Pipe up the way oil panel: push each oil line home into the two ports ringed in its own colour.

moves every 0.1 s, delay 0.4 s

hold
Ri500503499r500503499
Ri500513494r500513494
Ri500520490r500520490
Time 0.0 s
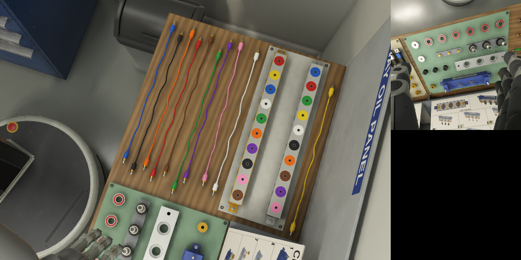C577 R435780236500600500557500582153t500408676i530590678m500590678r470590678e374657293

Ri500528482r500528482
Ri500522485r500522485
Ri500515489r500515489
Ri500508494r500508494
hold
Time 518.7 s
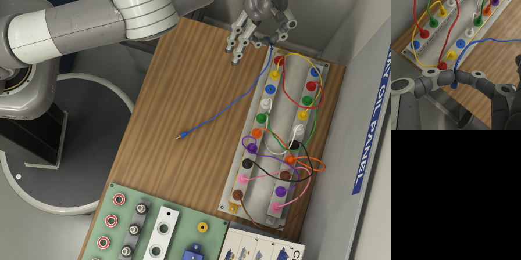C577 R548813385518584450404503471000t500486658i530606670m500508661r470605671e475707358

R509500496497498500500
R520500492495496499500
R530501489493494499500
R538500486492492498500i500501500r500501499
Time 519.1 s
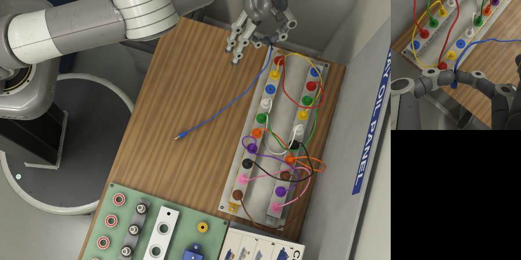C577 R548813385518584450404503471000t500486658i530606670m500508661r470605671e475707358

R542501485491491498500i500502499r500503498e509527508
R542501484490491498500i500503498r500504498
R541503485491491498500i500504497r500505497
R538504486491491497500i500504497r500504498
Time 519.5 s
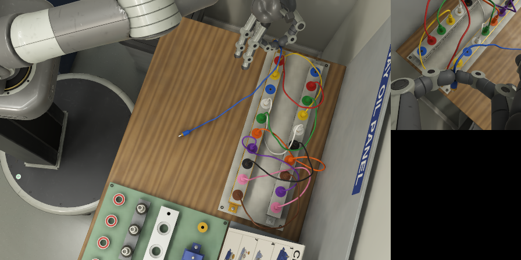C577 R561813380523579443407500462000t500486658i530606670m500508661r470605671e478714362

R534508487492492497500i500504498r500503498
R529513490494494498500i500503498r500503498
R521517493495495498500
R513520496
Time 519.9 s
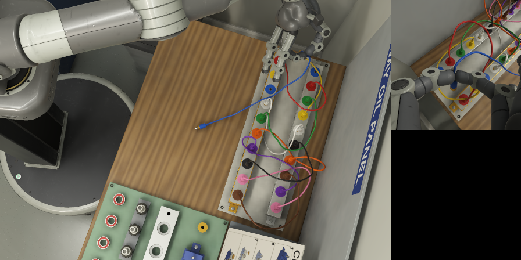C577 R579814373532570436413495451000t500486658i530610668m500508661r470610668e481727366

R506522498499498499500
R502522499
R500520500
R500516500i500499501r500499501
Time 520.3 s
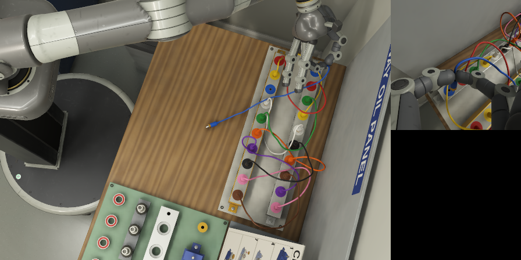C577 R589821369537565433416493446000t500486658i530613666m500508661r470613666e482740371

R500509500i500496503r500496502
Ri500495504r500495503
Ri500495503r500495503
Ri500496502r500497502
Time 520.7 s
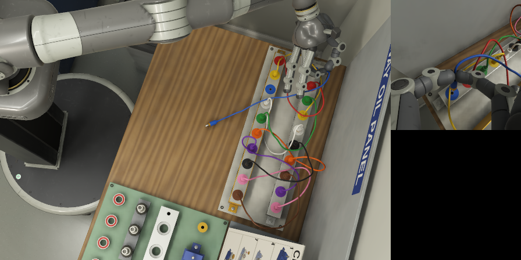C577 R589829369538564433417493445000t500486658i530613666m500508661r470613666e482747373

R500500500r500497502
R500503501
R499506501i500499501
R499506501
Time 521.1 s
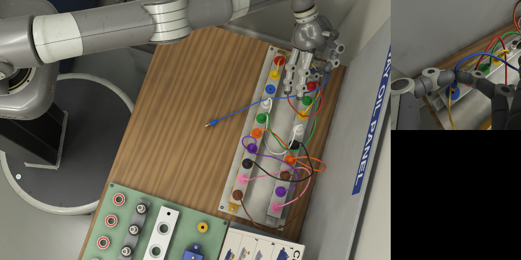C577 R589830369538564434417493445000t500486658i530608670m500508661r470608669e482748373

R500503500
R503501501500499500500
R505501504500497500500
R507501506500496500500
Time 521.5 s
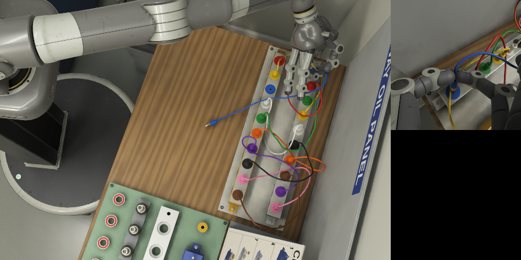C577 R589832369538564434417493445000t500486658i530606671m500508661r470606670e482749373

R510499507500495499500
R511499507500495499500
R511500507500495500500m500494497r500499501
R509501506500496500500t500504498i500498501m500494496r500497502
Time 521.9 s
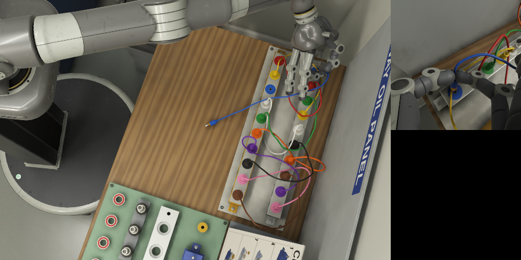C577 R591833371540564435419493442000t500486658i530605671m500508661r470606670e482751375

R506501504500497500500i500496502m500493496r500494503
R503501503500498499500i500494503r500494503
Ri500494503r500494503
R498498498500501500500i500494503r500495503
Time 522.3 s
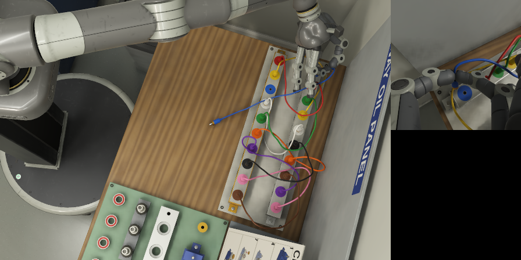C577 R596833374545564438423493437000t500486658i530605671m500508660r470605671e481755377

R495496496500502500500i500495502r500495502
R491496493500504500500
R488496491500506500500i500498501r500498501
R487497491500506500500i500503499m500495497r500503499
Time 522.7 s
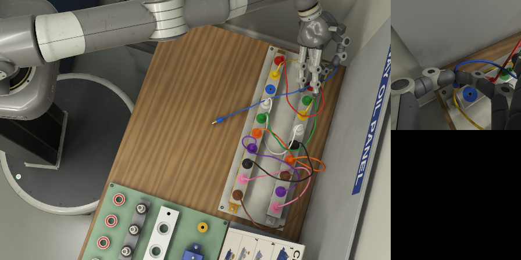C577 R597833374546564438424493436000t500486658i530599674m500508660r470599674e481755377

R489497493500505500500i500506497m500494497r500506497
R492499495500504501500i500507496r500507496
R496499497i500505497m500493496r500505497
R498500498500501500500t500504498i500499500r500500501
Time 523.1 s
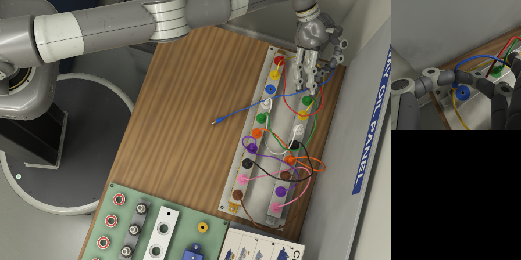C577 R592831371542564435420493441000t500486658i530596676m500508660r470595676e482749374

R499500499500501500500i500496503r500496502
Ri500494503r500494503
Rr500496502
Ri500496502r500497501
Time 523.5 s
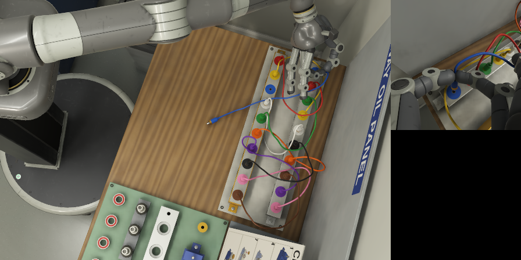C577 R589831370539564434417493445000t500486658i530602672m500508660r470602672e482747373

hold
Rr500498501
R501501500
R501504501
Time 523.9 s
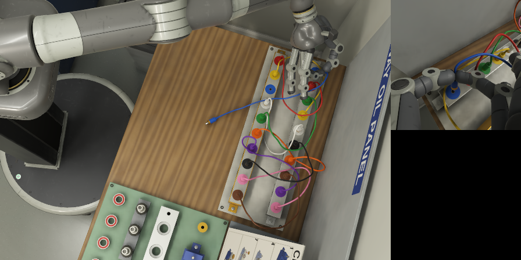C577 R589831370538564433417493445000t500486658i530596675m500508660r470597675e482748373

R501506502
R500506501
R499504501
R498501502t500503498m500495497
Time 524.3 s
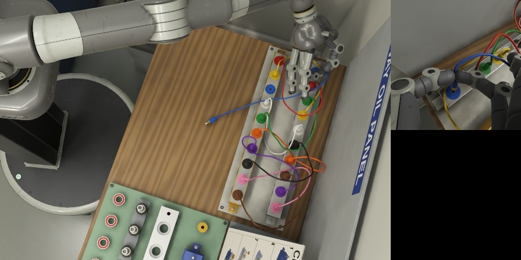C577 R589832370538564433417493445000t500486658i530595676m500508660r470595676e482749374

R496500504i500505498r500505498
R496500505t500504498i500507496m500494496r500507496
R495500505i500507496m500493496r500507496
R495501506i500505497m500492496r500505497
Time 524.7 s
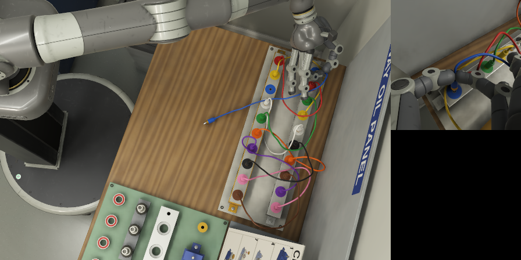C577 R589833370538564433417493445000t500486658i530595676m500508660r470595676e482751374

R495502506t500506497m500492495
R495503506i500502499m500491495r500502499
R495503505t500507496m500490494
Rm500489494
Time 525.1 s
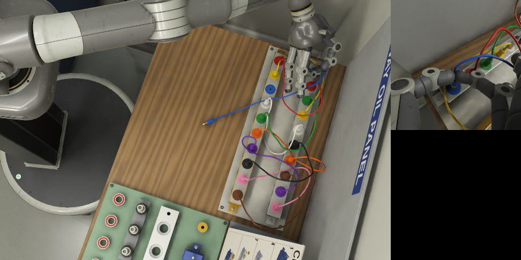C577 R588832372539564433417493445000t500486658i530602673m500508660r470602672e482749374

Ri500499500m500489493r500499500
hold
Rt500509495i500497502m500487492r500497502
hold
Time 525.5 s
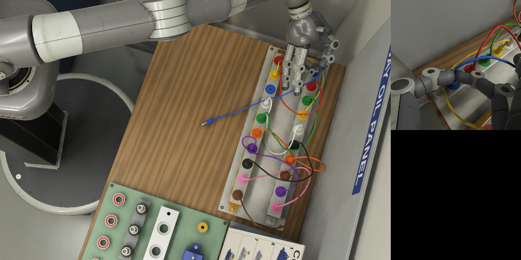C577 R587832373539564433417493445000t500486658i530604672m500508660r470603672e482747375

Rt500510494i500496503m500486491r500496503
Ri500495502m500486491r500495502
hold
Ri500496501r500496501
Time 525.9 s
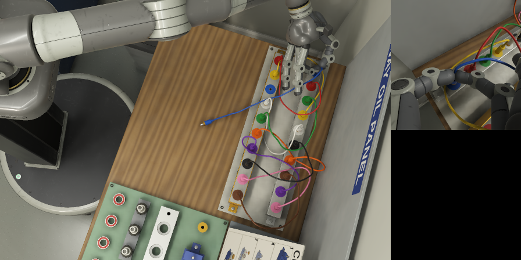C577 R587832373539564433417493445000t500486658i530602673m500507660r470601673e482748375

hold
hold
hold
hold
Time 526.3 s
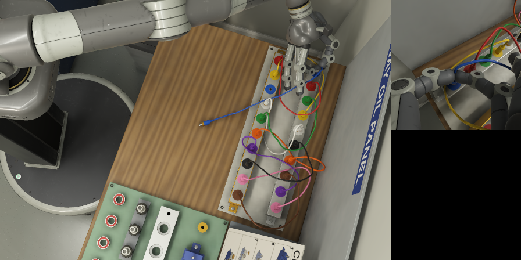C577 R587832373539564433417493445000t500486658i530596675m500507660r470595675e482748375

R498507502
R498510502
R498513502
R498515501
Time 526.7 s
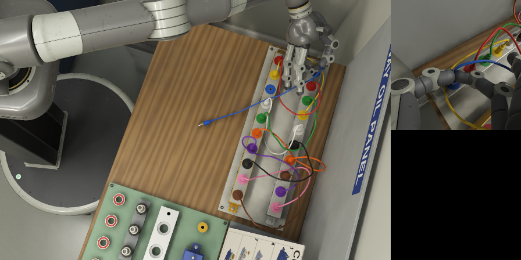C577 R587832373539564433417493445000t500486658i530595676m500507660r470595676e482747375

hold
hold
hold
hold
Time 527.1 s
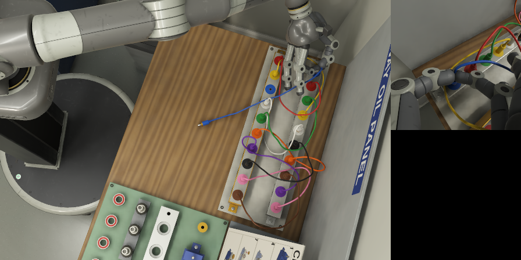C577 R587834373539563433416494445000t500486658i530595676m500507660r470595676e482749375

hold
hold
hold
hold
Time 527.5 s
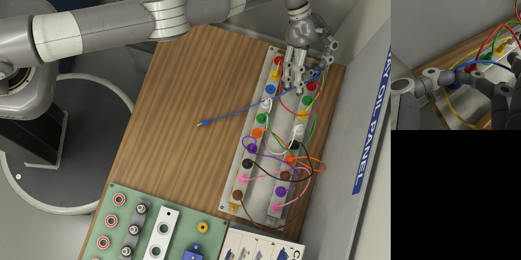C577 R587834373539563433417494445000t500487658i530595676m500507660r470595676e482750375

hold
hold
hold
hold
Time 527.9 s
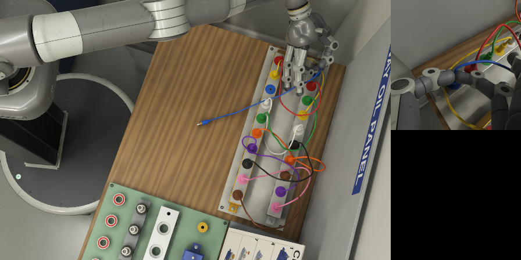C577 R587834373539563433417494445000t500487658i530595676m500507660r470595676e482749375

hold
hold
hold
hold
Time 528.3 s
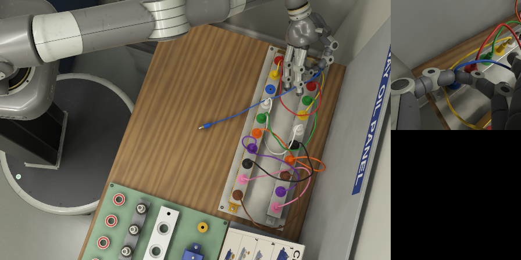C577 R587834373539563433417494445000t500487658i530595676m500507660r470595676e482749375

hold
hold
hold
hold
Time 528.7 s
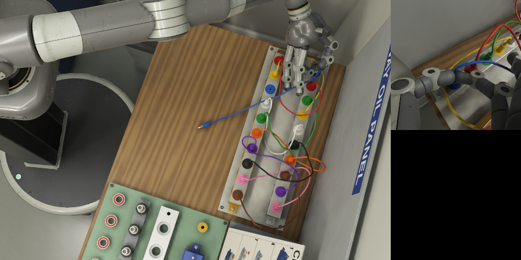C577 R587834373539563433417494445000t500487658i530595676m500507660r470595676e482749375

hold
hold
hold
hold
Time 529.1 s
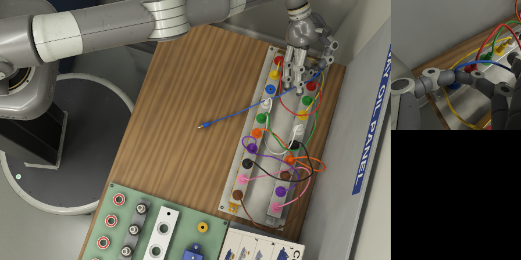C577 R587834373539563433417494445000t500487658i530595676m500507660r470595676e482749375

hold
hold
hold
hold
